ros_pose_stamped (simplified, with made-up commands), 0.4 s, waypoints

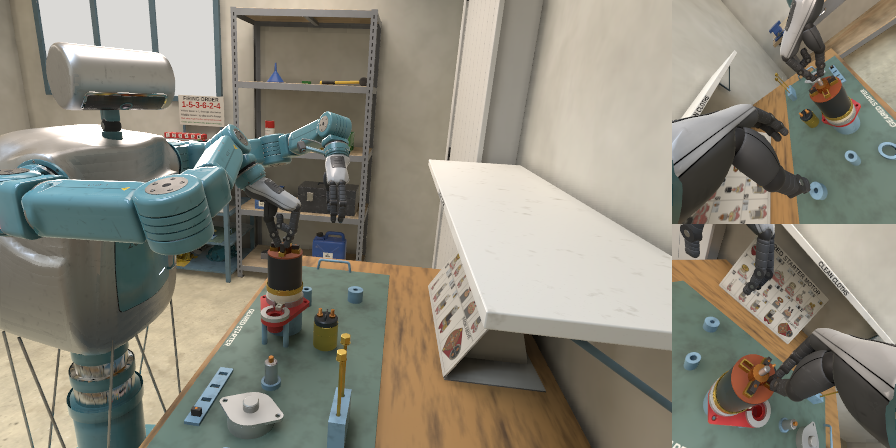R 465 -1 1023, 3 0 -100, 100 -4 3, 0, tips 15 36 124, 16 54 126, 7 44 63. L 544 171 1048, 1 0 -100, -34 94 0, 71, tips 16 -4 124, 24 -90 125, 7 -90 125. Base. Camera 689 -817 1327, -13 95 -30, 99 15 4
right_pose: {position: {x: 0.4654, y: -0.0010, z: 1.0230}, orientation: {x: 0.722, y: 0.691, z: 0.012, w: 0.009}}
right_gripper: {position: 0.0000}
right_thumb: {thumb_x: 0.0150, thumb_y: 0.0360, thumb_z: 0.1243}
right_index: {index_x: 0.0162, index_y: 0.0543, index_z: 0.1260}
right_middle: {middle_x: 0.0067, middle_y: 0.0444, middle_z: 0.0631}
left_pose: {position: {x: 0.5444, y: 0.1707, z: 1.0482}, orientation: {x: -0.173, y: 0.985, z: -0.001, w: 0.003}}
left_gripper: {position: 0.0713}
left_thumb: {thumb_x: 0.0155, thumb_y: -0.0036, thumb_z: 0.1244}
left_index: {index_x: 0.0236, index_y: -0.0895, index_z: 0.1255}
left_middle: {middle_x: 0.0066, middle_y: -0.0901, middle_z: 0.1254}
base: {forward: 0.0000, left: 0.0000, turn_left: 0.000}

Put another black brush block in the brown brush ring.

right_pose: {position: {x: 0.4644, y: -0.0014, z: 1.0141}, orientation: {x: 0.722, y: 0.691, z: 0.012, w: 0.009}}
right_gripper: {position: 0.0001}
right_thumb: {thumb_x: 0.0161, thumb_y: 0.0443, thumb_z: 0.1218}
right_index: {index_x: 0.0181, index_y: 0.0447, index_z: 0.1223}
right_middle: {middle_x: 0.0067, middle_y: 0.0445, middle_z: 0.0631}
left_thumb: {thumb_x: 0.0154, thumb_y: -0.0037, thumb_z: 0.1244}
left_index: {index_x: 0.0234, index_y: -0.0891, index_z: 0.1255}
left_middle: {middle_x: 0.0065, middle_y: -0.0909, middle_z: 0.1255}
base: {forward: -0.0002, left: 0.0003, turn_left: 0.000}
